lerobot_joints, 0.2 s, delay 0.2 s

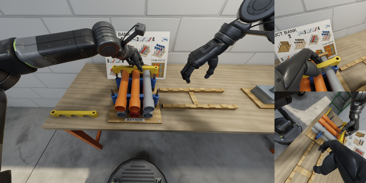R joints 116 53 -80 95 117 -96 -42, 464 -243 201, 1 -27 -96, 0 96 -27, 56, tips 15 11 125, 24 82 125, 6 82 125, -10 40 66, -22 39 60. L joints 117 31 -92 102 75 -57 86, 561 -14 182, -1 -47 -88, -100 5 -1, 13, tips 15 -34 126, 21 -62 127, 3 -61 126, -10 -40 66, -21 -39 60. Torso joints 173. Base. Head 1 39. Camera 168 0 450, 66 1 -75, 1 -100 0
{"right_j1.pos": 116.0, "right_j2.pos": 53.4, "right_j3.pos": -79.9, "right_j4.pos": 95.4, "right_j5.pos": 116.8, "right_j6.pos": -95.6, "right_j7.pos": -41.7, "right_grip.pos": 58, "right_thumb_x.pos": 15.0, "right_thumb_y.pos": 11.2, "right_thumb_z.pos": 124.5, "right_index_x.pos": 23.7, "right_index_y.pos": 82.1, "right_index_z.pos": 125.2, "right_middle_x.pos": 6.4, "right_middle_y.pos": 82.1, "right_middle_z.pos": 125.4, "right_ring_x.pos": -10.0, "right_ring_y.pos": 40.4, "right_ring_z.pos": 66.0, "right_little_x.pos": -21.6, "right_little_y.pos": 38.7, "right_little_z.pos": 59.7, "left_j1.pos": 116.6, "left_j2.pos": 31.3, "left_j3.pos": -92.4, "left_j4.pos": 101.9, "left_j5.pos": 74.6, "left_j6.pos": -57.1, "left_j7.pos": 85.7, "left_grip.pos": 13, "left_thumb_x.pos": 14.5, "left_thumb_y.pos": -34.1, "left_thumb_z.pos": 125.8, "left_index_x.pos": 20.7, "left_index_y.pos": -62.4, "left_index_z.pos": 127.1, "left_middle_x.pos": 2.9, "left_middle_y.pos": -61.5, "left_middle_z.pos": 126.3, "left_ring_x.pos": -9.9, "left_ring_y.pos": -40.3, "left_ring_z.pos": 65.9, "left_little_x.pos": -21.2, "left_little_y.pos": -39.3, "left_little_z.pos": 59.7, "t1.pos": 173.4, "forward.pos": 0.0, "left.pos": 0.0, "turn_left.pos": 0.0, "pan.pos": 0.9, "tilt.pos": 38.7}

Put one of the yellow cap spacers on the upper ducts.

{"right_j1.pos": 116.0, "right_j2.pos": 53.4, "right_j3.pos": -79.9, "right_j4.pos": 95.4, "right_j5.pos": 116.8, "right_j6.pos": -95.6, "right_j7.pos": -41.7, "right_grip.pos": 58, "right_thumb_x.pos": 15.1, "right_thumb_y.pos": 11.3, "right_thumb_z.pos": 124.5, "right_index_x.pos": 23.8, "right_index_y.pos": 82.5, "right_index_z.pos": 125.2, "right_middle_x.pos": 6.2, "right_middle_y.pos": 82.4, "right_middle_z.pos": 125.0, "right_ring_x.pos": -10.0, "right_ring_y.pos": 40.5, "right_ring_z.pos": 65.7, "right_little_x.pos": -21.3, "right_little_y.pos": 38.6, "right_little_z.pos": 59.8, "left_j1.pos": 113.6, "left_j2.pos": 31.7, "left_j3.pos": -94.7, "left_j4.pos": 103.5, "left_j5.pos": 69.7, "left_j6.pos": -54.5, "left_j7.pos": 88.5, "left_grip.pos": 0, "left_thumb_x.pos": 13.8, "left_thumb_y.pos": -50.7, "left_thumb_z.pos": 120.6, "left_index_x.pos": 20.4, "left_index_y.pos": -54.5, "left_index_z.pos": 125.0, "left_middle_x.pos": 4.0, "left_middle_y.pos": -51.9, "left_middle_z.pos": 122.7, "left_ring_x.pos": -9.9, "left_ring_y.pos": -40.4, "left_ring_z.pos": 66.0, "left_little_x.pos": -21.0, "left_little_y.pos": -39.3, "left_little_z.pos": 59.8, "t1.pos": 173.5, "forward.pos": 0.1, "left.pos": 0.0, "turn_left.pos": 0.0, "pan.pos": 0.7, "tilt.pos": 38.6}
